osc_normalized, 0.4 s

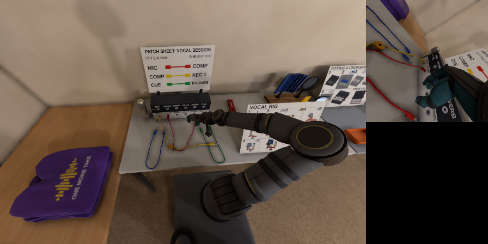R 459 54 113, 32 4 -95, 51 84 20, 29, tips 13 19 105, 17 60 105, 3 60 106. Base. Head -5 52. Camera 14 152 700, 61 -5 -79, -9 -100 0

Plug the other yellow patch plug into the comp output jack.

[-0.218, -0.441, 0.019, -0.107, 0.261, -0.407, 0.30, 0.000, 0.000, 0.000, 0.000, 0.000, 0.000, 0.000, 0.000, 0.000, 0.000, 0.000, 0.000, 0.000, 0.000]
